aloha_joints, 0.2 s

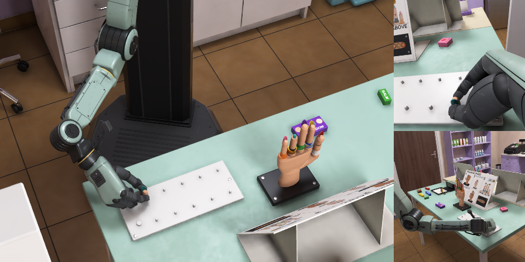R joints 11 19 72 55 -78 -21, 636 106 34, -24 67 -71, 94 34 0, 2, tips 19 39 148, 22 69 150, 8 52 82, -13 49 74. Torso joints 669. Base. Camera 1562 367 1562, -60 -8 -79, -14 99 1
[0.201, 0.335, 1.257, 0.954, -1.363, -0.375, 0.02, 0.019, 0.039, 0.148, 0.022, 0.069, 0.150, 0.008, 0.052, 0.082, -0.013, 0.049, 0.074, 0.669, 0.000, 0.000, 0.000]

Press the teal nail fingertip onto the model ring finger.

[0.201, 0.332, 1.296, 0.949, -1.384, -0.346, 0.00, 0.021, 0.050, 0.145, 0.023, 0.056, 0.146, 0.008, 0.052, 0.080, -0.013, 0.049, 0.072, 0.669, 0.000, 0.000, 0.000]
